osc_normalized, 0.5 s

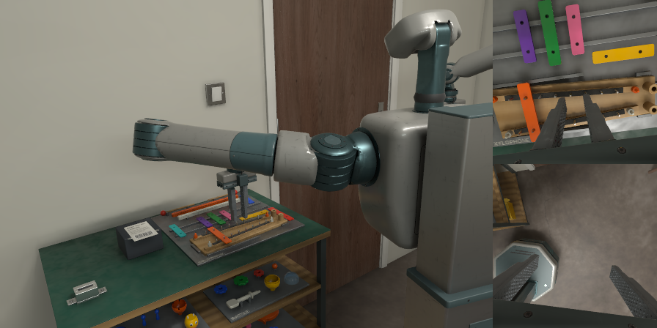R 438 -393 1031, 0 0 -100, 0 -100 0, 128. L 490 364 865, -1 1 -100, 31 -95 -1, 31. Base. Camera -678 619 1421, 93 -23 -30, -26 -96 -6

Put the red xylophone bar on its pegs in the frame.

[-0.002, -0.002, 0.000, 0.000, 0.000, 0.000, -1.00, 0.356, -0.624, -0.064, 0.000, 0.000, 0.000, 0.52, 0.000, 0.000, 0.000]
